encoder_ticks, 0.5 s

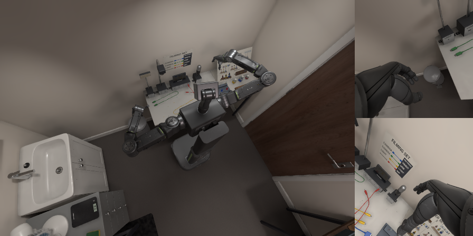R joints 30 116 -13 126 102 -59 32, 399 -365 1265, 0 0 -100, 100 0 0, 81, tips 13 -11 103, 20 89 104, 5 90 105, -9 33 56, -18 32 50. L joints 76 100 -83 135 64 -69 60, 364 385 1072, -18 -7 -98, -92 -33 19, 26, tips 13 -20 104, 20 -59 105, 5 -59 105, -9 -34 56, -18 -33 50. Torso joints 831. Base. Camera -251 353 2239, 35 -19 -92, -46 -89 1
2392,3372,1905,3486,3204,1372,2410,81,13,-11,103,20,89,104,5,90,105,-9,33,56,-18,32,50,2914,3188,1100,3582,2780,1261,2733,26,13,-20,104,20,-59,105,5,-59,105,-9,-34,56,-18,-33,50,831,0,0,2048

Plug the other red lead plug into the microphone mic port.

2395,3371,1901,3484,3204,1374,2407,81,13,-10,103,20,89,104,5,90,105,-9,33,56,-18,32,50,2914,3185,1101,3583,2780,1258,2736,26,13,-20,104,20,-59,105,5,-59,105,-9,-34,56,-18,-32,50,831,-16,97,2215
